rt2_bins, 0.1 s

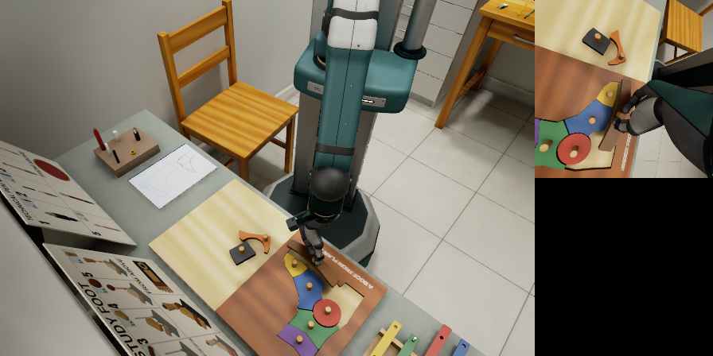R 551 112 70, 41 40 -82, -61 -55 -57, 0, tips 18 40 123, 18 62 108, 6 43 74. Base. Camera 975 164 814, -61 -25 -75, -38 93 0

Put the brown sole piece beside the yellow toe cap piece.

0 128 129 124 128 128 128 255 128 128 128 128 128 128 128 128 128 128 128 128
